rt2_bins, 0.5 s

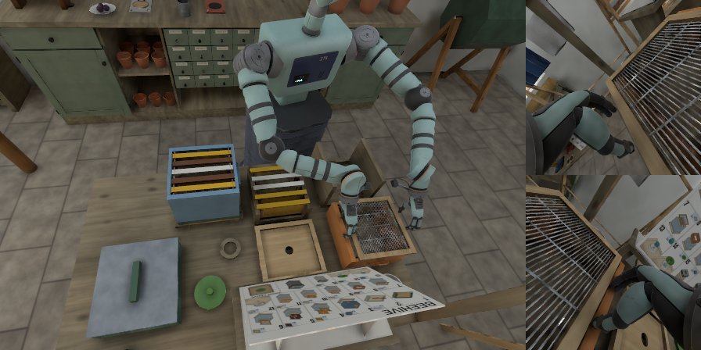R 613 -62 113, 0 0 -100, 95 -32 0, 56, tips 12 5 105, 18 74 105, 4 74 106. L 677 176 114, 0 0 -100, -98 20 0, 56, tips 13 -5 104, 18 -74 105, 4 -74 105. Base. Camera 819 -563 985, -49 29 -82, 40 91 8

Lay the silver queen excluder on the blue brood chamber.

0 130 136 128 128 128 128 76 128 128 128 128 128 128 128 128 128 126 120 128 128 128 128 78 128 128 128 128 128 128 128 128 128 128 128 128
